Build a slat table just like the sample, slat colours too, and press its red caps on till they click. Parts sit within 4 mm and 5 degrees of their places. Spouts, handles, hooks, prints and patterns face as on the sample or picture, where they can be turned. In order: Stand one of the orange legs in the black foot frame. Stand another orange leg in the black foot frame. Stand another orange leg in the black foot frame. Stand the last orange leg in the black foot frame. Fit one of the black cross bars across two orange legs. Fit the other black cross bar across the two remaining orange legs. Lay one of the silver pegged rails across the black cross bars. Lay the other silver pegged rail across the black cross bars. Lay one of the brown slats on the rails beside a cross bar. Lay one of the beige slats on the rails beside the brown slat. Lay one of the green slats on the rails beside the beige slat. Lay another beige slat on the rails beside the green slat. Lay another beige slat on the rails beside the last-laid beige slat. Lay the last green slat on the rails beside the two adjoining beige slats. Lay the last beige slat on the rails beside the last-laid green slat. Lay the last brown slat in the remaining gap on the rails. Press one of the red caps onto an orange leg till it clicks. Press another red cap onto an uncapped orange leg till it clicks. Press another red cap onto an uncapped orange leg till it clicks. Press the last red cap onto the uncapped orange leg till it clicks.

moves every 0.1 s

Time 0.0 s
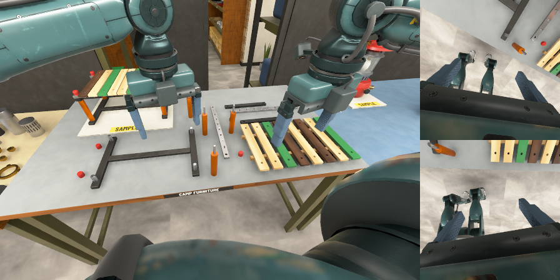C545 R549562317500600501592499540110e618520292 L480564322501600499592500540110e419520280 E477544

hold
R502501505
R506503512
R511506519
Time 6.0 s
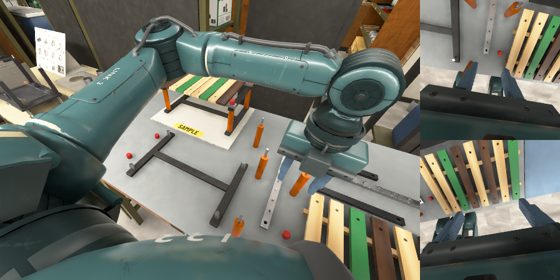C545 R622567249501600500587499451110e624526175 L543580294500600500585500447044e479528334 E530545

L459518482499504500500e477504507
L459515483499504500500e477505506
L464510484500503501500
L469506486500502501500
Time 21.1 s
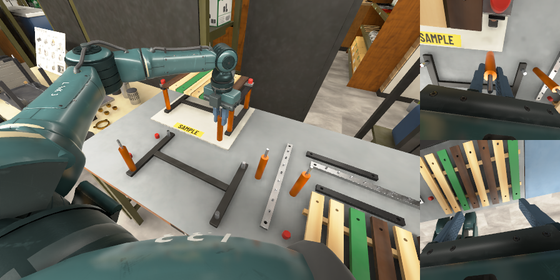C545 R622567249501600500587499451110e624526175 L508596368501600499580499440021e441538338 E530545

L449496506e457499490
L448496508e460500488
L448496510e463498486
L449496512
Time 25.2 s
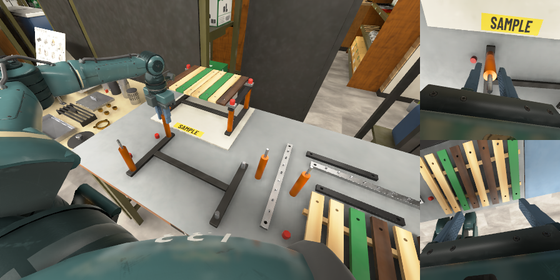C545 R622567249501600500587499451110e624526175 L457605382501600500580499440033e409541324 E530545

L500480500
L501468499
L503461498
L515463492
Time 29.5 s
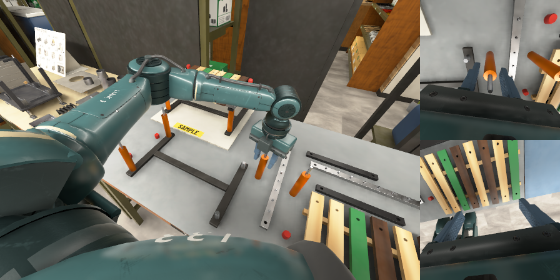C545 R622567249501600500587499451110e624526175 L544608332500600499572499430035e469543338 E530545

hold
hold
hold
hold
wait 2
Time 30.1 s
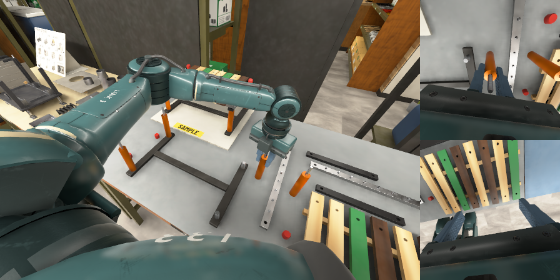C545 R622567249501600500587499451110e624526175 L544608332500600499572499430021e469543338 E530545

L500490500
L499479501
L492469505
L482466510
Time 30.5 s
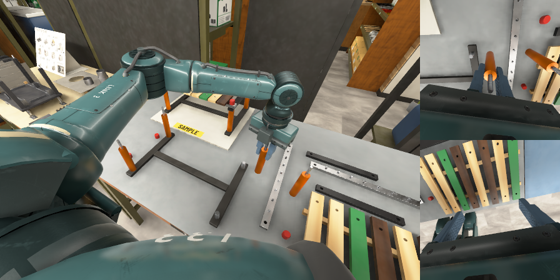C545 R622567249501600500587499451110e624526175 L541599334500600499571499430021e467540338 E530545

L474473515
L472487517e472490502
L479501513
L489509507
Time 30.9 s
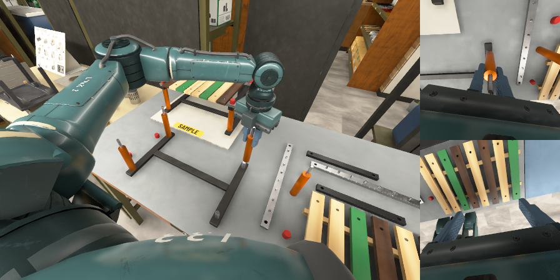C545 R622566249501600500587499451110e625525175 L532594340501600499571499430021e456535339 E530545

L496508502
hold
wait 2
L501501500
L501502500
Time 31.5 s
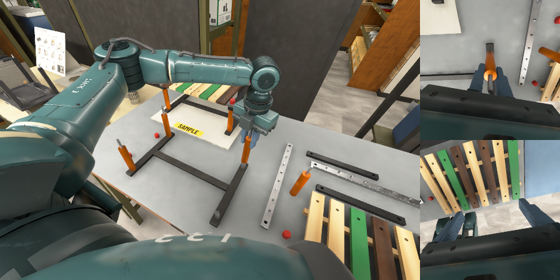C545 R622566249501600500587499451110e624525175 L531596340500600499572499430021e455536339 E530545

L500504500
L500505500
L499505500
L500506500
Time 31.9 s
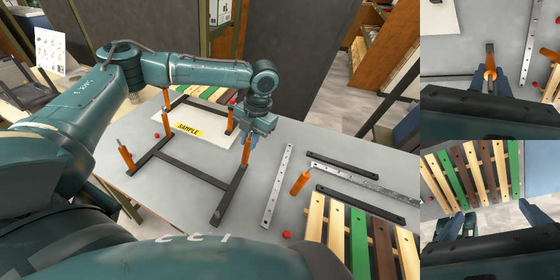C545 R622566249501600500587499451110e624525175 L531597340500600499571499430021e455537339 E530545

L500506500
L500506500
L500506500
L500505500
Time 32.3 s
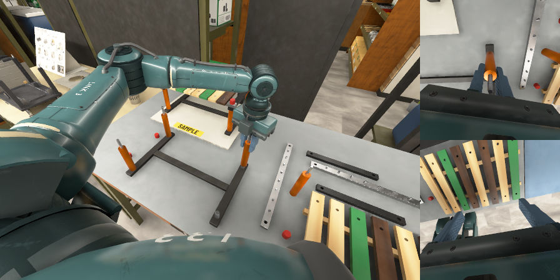C545 R622566249501600500587499451110e624525175 L531600340500600499572499430021e456539339 E530545

L500505500
L500506500
L500506500
L500505500
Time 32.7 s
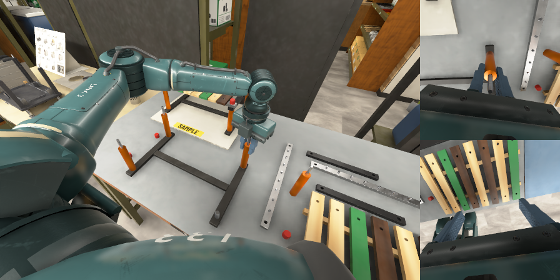C545 R622566249501600500587499451110e624525175 L531603340500600499572499430021e456540339 E530545

L500505500
L500504500
L500502500
hold
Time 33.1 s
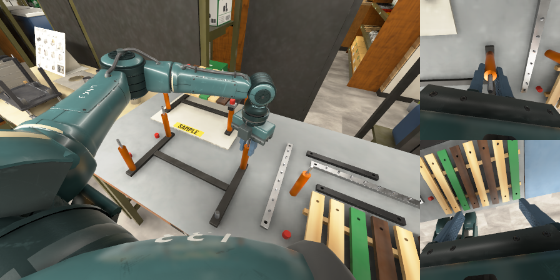C545 R622566249501600500587499451110e624525175 L531604340500600499572499430021e456541339 E530545

hold
L500500500500500500511
hold
hold
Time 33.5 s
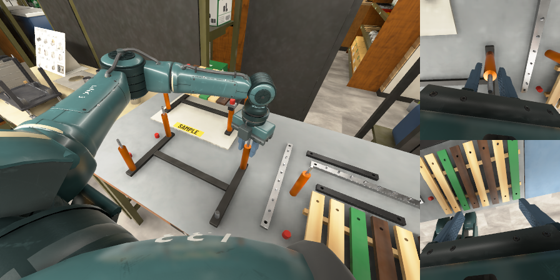C545 R622566249501600500587499451110e624525175 L531604340500600499572499430032e456541339 E530545

hold
hold
hold
hold
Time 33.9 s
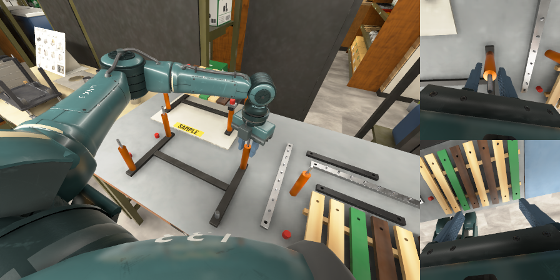C545 R622566249501600500587499451110e624525175 L531604340500600499572499430032e456541339 E530545

L500490500500500500508
L500479500
L500467500
L503460497
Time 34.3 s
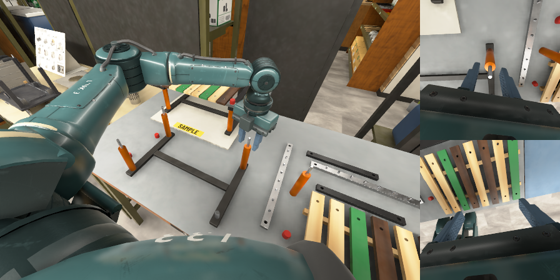C545 R622566249501600500587499451110e624525175 L531594340501600499572499430040e455537339 E530545

L516463490500503500500e516479498
L530474482500506500500
L540488476500508500500
L545498473500509500500
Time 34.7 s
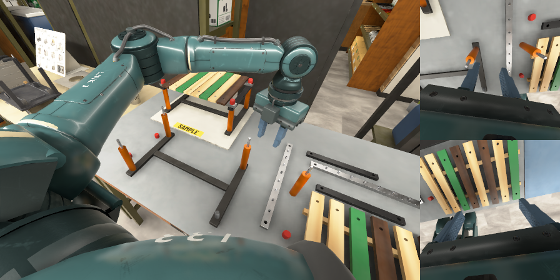C545 R622567249501600500587499451110e624525175 L545585332500600499565499424040e466531338 E530545

L546503472500509500500
L545504472500509500500
L539504475500508500500e539501485
L533503479500506500500e532500485
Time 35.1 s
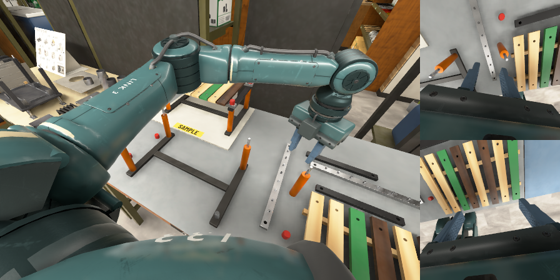C545 R622567249501600500587499451110e624526175 L563587321500600499555499416040e486533332 E530545

L525503485500505499500e526499487
L518503489500504499500
L510500495
hold
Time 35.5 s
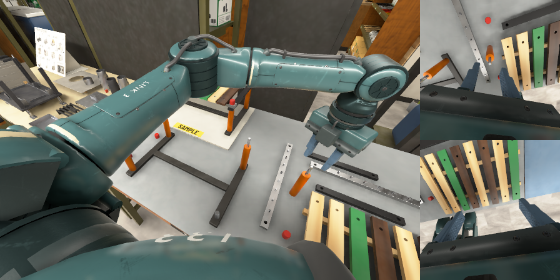C545 R622567249501600500587499451110e624526175 L569587317500600499551499414040e494532328 E530545

L500500500500500500500
hold
L500501500
L500507500
L499515500
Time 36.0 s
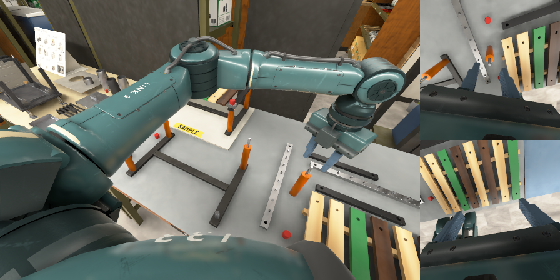C545 R622567249501600500587499451110e624526175 L569589317500600499551499414040e494533328 E530545

L499523500
L500528500
L500528500
L500526500
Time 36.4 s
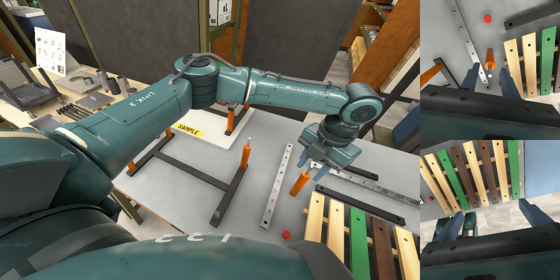C545 R622567249501600500587499451110e624526175 L569600317500600499551499414040e494539328 E530545

L500521500
L500517500
L500513500
L500510500
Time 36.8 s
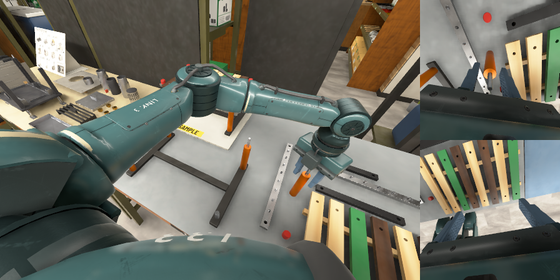C545 R622567249501600500587499451110e624526175 L569607317500600499551499414040e495543328 E530545

L500505500
hold
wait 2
L500500500500500500460
hold
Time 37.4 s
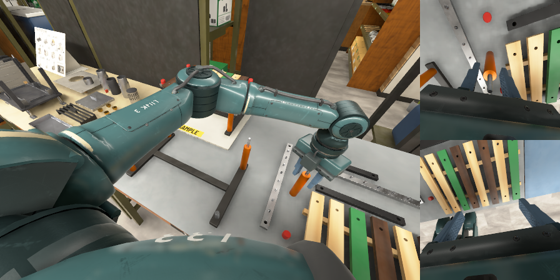C545 R622567249501600500587499451110e624526175 L569608317500600499551499414040e495544328 E530545

hold
hold
hold
hold
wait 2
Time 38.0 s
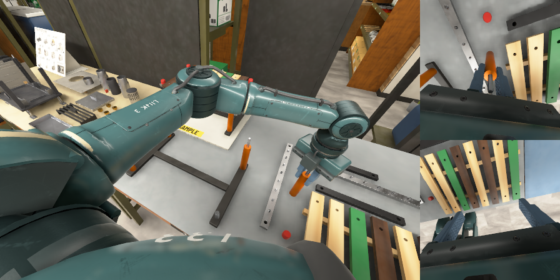C545 R622567249501600500587499451110e624526175 L569608317500600499551499414021e495544328 E530545

L500490500
L498480500e498486502
L485475496
L470477490
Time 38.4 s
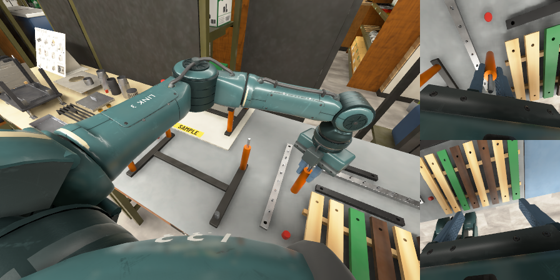C545 R622567249501600500587499451110e624526175 L567602316500600499551499414021e492540329 E530545

L458483487
L451489485
L447493483e457492515
L447494483
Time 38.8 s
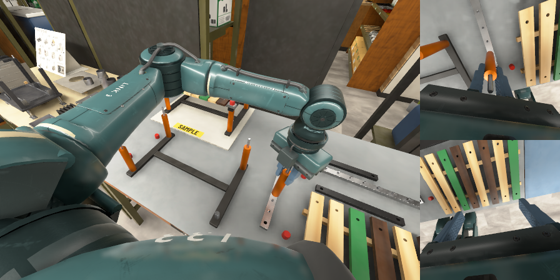C545 R622567249501600500587499451110e625526175 L547596309501600499551499414021e476536336 E530545

L447495483
L446494483
L446495483
L448495483
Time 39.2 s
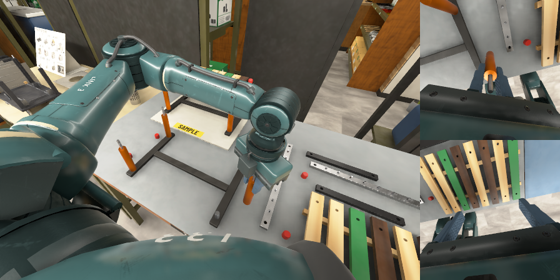C545 R622567249501600500587499451110e625526175 L524594302500600499551499414021e458535339 E530545

L453497485
L461500487e469497498
L474506491
L487511496
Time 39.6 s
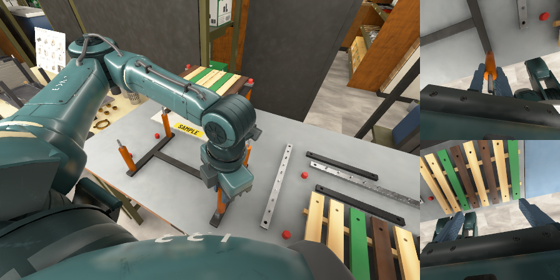C545 R622567249501600500587499451110e625526175 L508594297500600499551499414021e445534338 E530545

L495508499
L499503500
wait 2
L500500500
hold
L499502500
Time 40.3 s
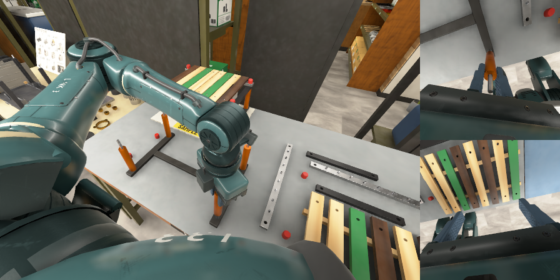C545 R622567249501600500587499451110e624526175 L506596296500600499551499414021e444535338 E530545

L500504500
L500505500
L500505500
L500506499
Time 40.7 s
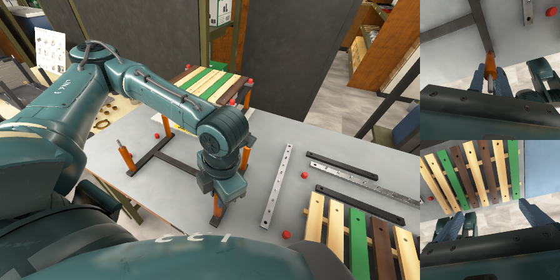C545 R622567249501600500587499451110e624526175 L506598296499600499551499414021e444537338 E530545

L500506500
L500506500
L500505500
L500505500
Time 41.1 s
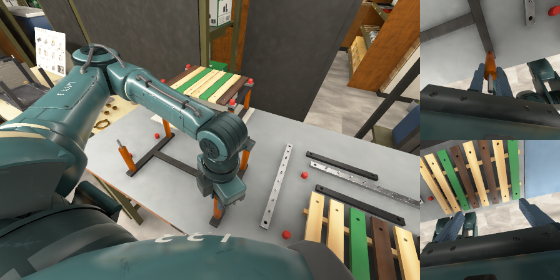C545 R622567249501600500587499451110e624526175 L506601296499600499551500414021e444538338 E530545

L500506500
L500506500
L500505500
L500505500
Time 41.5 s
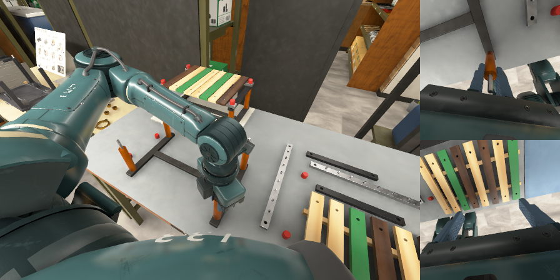C545 R622567249501600500587499451110e624526175 L506603296500600499551499414021e444540338 E530545

L500506500
L500505500
hold
L500500500
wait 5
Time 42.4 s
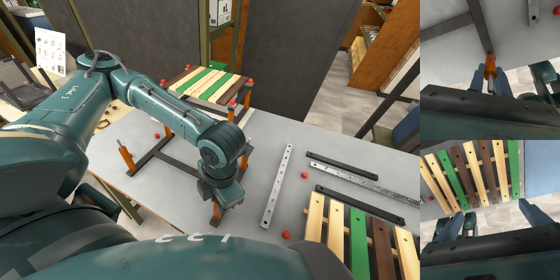C545 R622567249501600500587499451110e624526175 L506605296500600499551499414021e444541338 E530545

L500500500500500500512
hold
hold
hold
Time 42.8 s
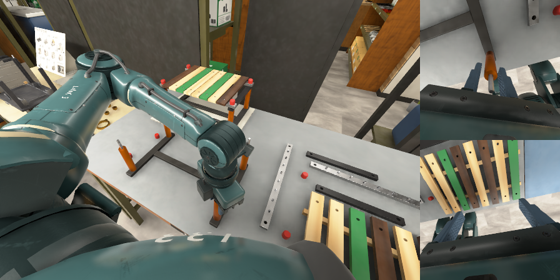C545 R622567249501600500587499451110e624526175 L506605296500600499551499414033e444541338 E530545

hold
hold
hold
hold
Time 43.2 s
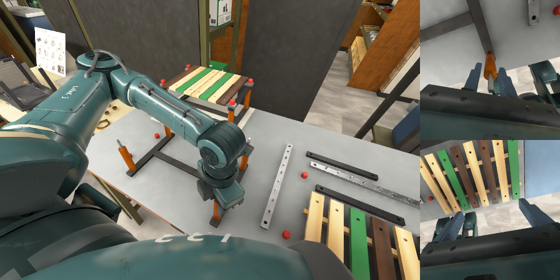C545 R622567249501600500587499451110e624526175 L506605296500600499551499414033e444541338 E530545

hold
hold
hold
L500492499
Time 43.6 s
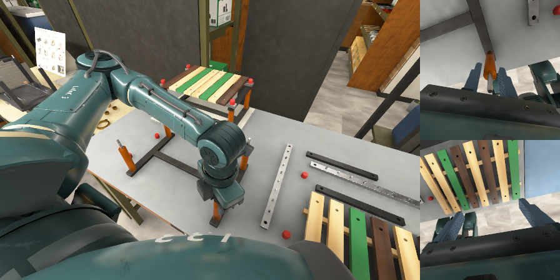C545 R622567249501600500587499451110e624526175 L506605296499600499551499414033e444541338 E530545

L500482500
L500474500
L500470500
L499468500
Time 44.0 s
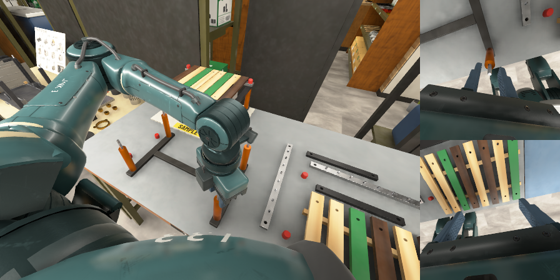C545 R622567249501600500587499451110e624526175 L506593296500600499551500414033e443535338 E530545

L499468500
L500475500
L501484499
L500493500
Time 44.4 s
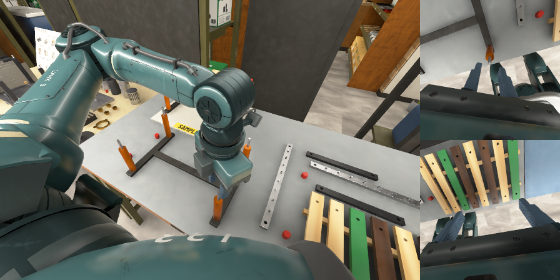C545 R622567249501600500587499451110e624526175 L506584296500600499551500414033e443530337 E530545

L500498500
hold
hold
B500499499
B501495496
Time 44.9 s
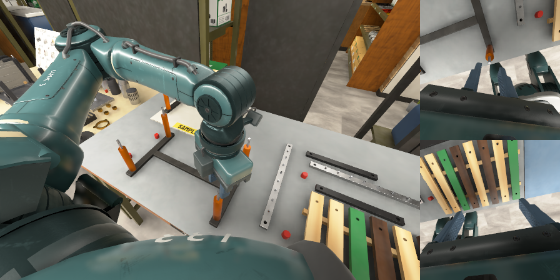C545 R622567249501600500587499451110e625526175 L506584296500600499551499414033e443529337 E530545

B503489491
B504484486
B505479482
B506474478
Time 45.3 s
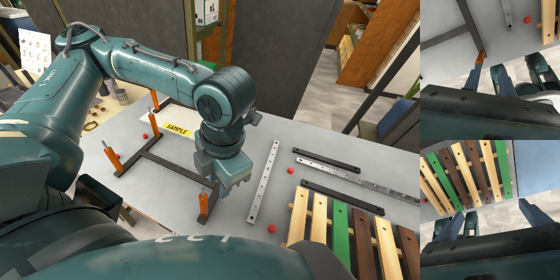C545 R622567249501600500587499451110e624526176 L506584296500600499551499414033e441529337 E530545

B508470475
B508468472
B508466470
B508464469
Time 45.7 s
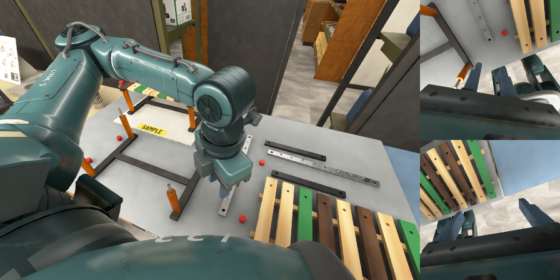C545 R622567249501600500587499451110e623526177 L506584296500600499551499414033e440529337 E530545

B509463469
B509464469
B508465470
B507467472
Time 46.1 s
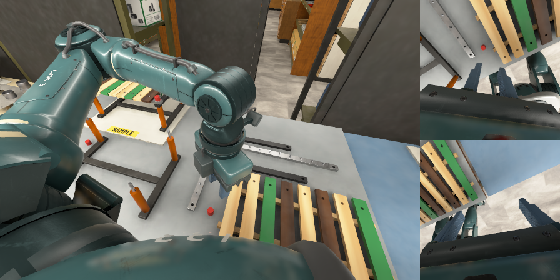C545 R622567249501600500587499451110e623526177 L506584296499600499551500414033e440529337 E530545

B507470474
B507474477
B506478481
B504483486
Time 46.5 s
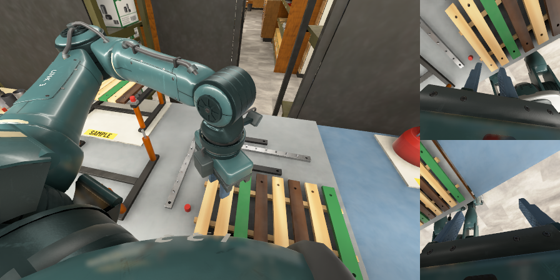C545 R622567249501600500587500451110e624526176 L506584296499600499551500414033e441529337 E530545

B503489490
B501494494
hold
hold
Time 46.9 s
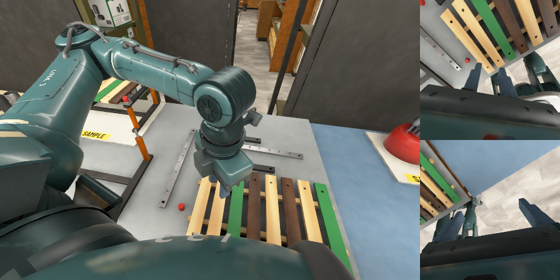C545 R622567249501600500587500451110e624526175 L506584296499600499551500414033e443529338 E530545

hold
hold
hold
hold
L502505508500503500504
